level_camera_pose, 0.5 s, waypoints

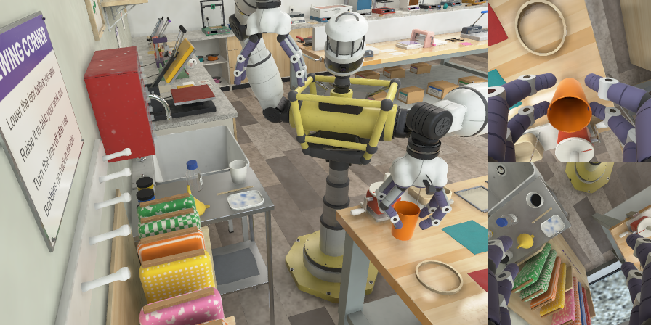R 71 372 1273, 0 100 0, 96 0 -29, 202, tips 29 -117 235, 29 116 235, -29 116 235, -29 -116 235. L 474 740 890, 1 100 1, -99 1 12, 48, tips 29 38 227, 29 -36 226, -29 -48 229, -29 48 229. Camera 1768, -3 49 87, 100 6 0
R518593568500600500596500471202t500500500i500500500m500500500r500500500 L618685472501600501401501512048t500500500i500500500m500500500r500500500

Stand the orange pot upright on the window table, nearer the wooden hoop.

L613689469500600500401500512048m500513497r500487497
